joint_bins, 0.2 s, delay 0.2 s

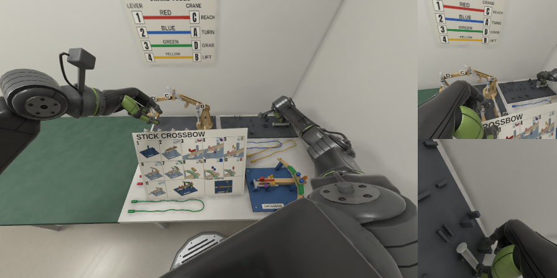R joints 38 55 -29 56 20 -55 12, 513 -687 76, -20 -50 -84, 92 -38 0, 18, tips 15 24 124, 15 70 125, 7 44 74, -10 40 66, -21 40 60. L joints 76 35 -57 112 78 -65 68, 451 -26 364, -23 -62 -75, -94 34 1, 19, tips 15 -23 124, 15 -71 126, 6 -43 74, -10 -40 66, -21 -39 60. Torso joints 461. Base. Head -24 49. Camera 95 -34 627, 60 -27 -75, -41 -91 0

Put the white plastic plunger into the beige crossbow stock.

127 127 128 126 128 131 128 46 128 128 128 128 128 128 128 128 128 128 128 128 128 128 128 128 128 128 128 128 128 128 51 128 128 128 128 128 128 128 128 128 128 128 128 128 128 128 128 128 128 128 128 128
